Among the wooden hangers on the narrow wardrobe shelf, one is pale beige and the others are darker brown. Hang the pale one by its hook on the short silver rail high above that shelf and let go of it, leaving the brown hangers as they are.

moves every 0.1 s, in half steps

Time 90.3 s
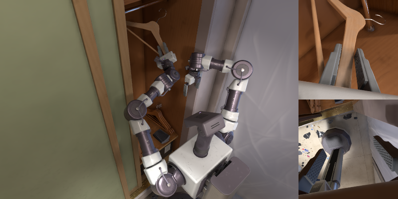C546 R568739494500600500579500561104e617667455 L519666524480464591580440494028e482693413

L506488501503510492500
hold
hold
hold
L499496496500500500500
hold
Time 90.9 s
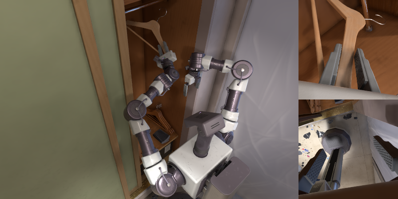C546 R568739494500600500579500561104e617667455 L519665525482464591578438491028e482693413

L499496496500500498500
L499494496503502496500
L500490498503504492500
L500486500502506488500
L500480502503510482500
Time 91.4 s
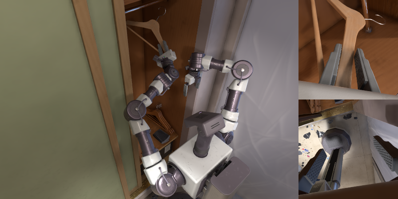C546 R568739494500600500579500561104e617667455 L519664526482464592575434489028e482694413

L502474502504514476500
L501470504507516471500
L501468504505518468500
L501466506505518466500
L499464506505518466500
